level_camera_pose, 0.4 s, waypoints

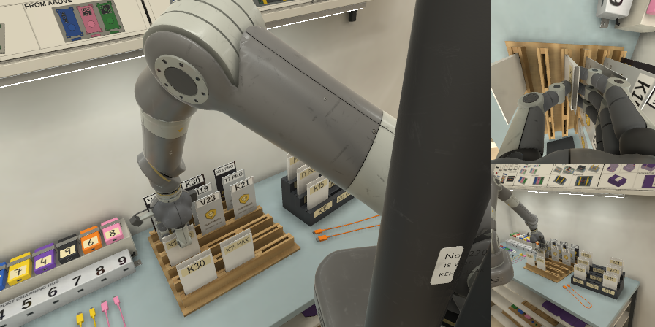R -251 602 622, -12 97 19, -50 -22 83, 2, tips 0 -14 176, 30 11 178, 0 11 178, -30 11 178. Camera 735, -6 53 85, 99 11 0
R437650406488597519450478583002t500500500i500500500m500500500r500500500

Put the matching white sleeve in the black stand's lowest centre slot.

R437645406488597519450477583000t500523488i500489495m500488495r500488495
